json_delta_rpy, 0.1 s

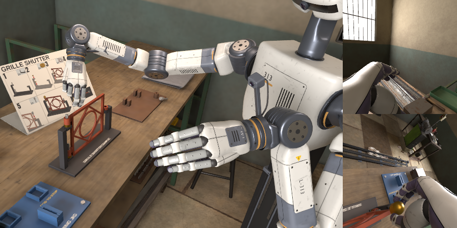R 601 -427 272, 13 -6 -99, 17 99 -4, 20, tips 15 27 124, 24 63 125, 6 63 125, -10 43 56, -22 42 51. L 553 127 470, 57 -58 -58, -82 -38 -42, 96, tips 15 12 123, 21 -106 124, 4 -106 125, -13 -107 122, -28 -104 102. Camera 818 504 811, -48 -72 -51, -87 48 14

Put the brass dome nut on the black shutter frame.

{"right": {"position": {"x": 10.1, "y": 4.3, "z": -0.6}, "rotation": {"roll": 0.8, "pitch": 2.3, "yaw": 0.9}, "grip": 0.06}, "left": {"position": {"x": 0.0, "y": -0.1, "z": 0.0}}}
